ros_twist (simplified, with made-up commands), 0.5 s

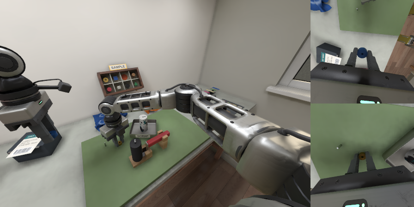R 496 -55 852, 0 0 -100, 41 -91 0, 20. L 470 128 1027, 0 0 -100, -100 5 0, 28. Base. Camera 119 -44 1270, 75 -42 -51, -49 -87 0

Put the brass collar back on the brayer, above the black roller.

right_twist: {linear: {x: -0.023, y: -0.009, z: 0.120}, angular: {x: 0.00, y: 0.00, z: 0.00}}
right_gripper: {position: 0.014}
left_twist: {linear: {x: 0.000, y: 0.000, z: 0.000}, angular: {x: 0.00, y: 0.00, z: 0.00}}
left_gripper: {position: 0.022}
cmd_vel: {linear: {x: 0.000, y: 0.000}, angular: {z: 0.000}}
